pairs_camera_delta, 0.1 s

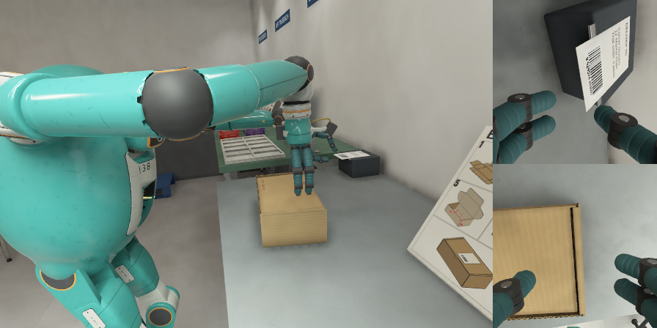R 122 39 638, 10 95 29, -1 29 -96, 65, tips 0 -42 146, 12 41 146, -12 41 147. L 319 -40 1074, 80 59 1, 56 -75 -36, 31, tips 0 25 146, 12 -24 147, -12 -24 146. Base. Camera 1197, -9 -95 -29

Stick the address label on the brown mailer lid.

R: position x=+0 y=+0 z=+0 grip=+1 thumb thumb_x=+0 thumb_y=+0 thumb_z=+0 index index_x=+0 index_y=+0 index_z=+0 middle middle_x=+0 middle_y=+0 middle_z=+0 | L: position x=+8 y=+1 z=+3 grip=+1 thumb thumb_x=+0 thumb_y=+0 thumb_z=+0 index index_x=+0 index_y=-1 index_z=+0 middle middle_x=+0 middle_y=+0 middle_z=+0 | base forward=+0 left=+0 turn_left=+0.0
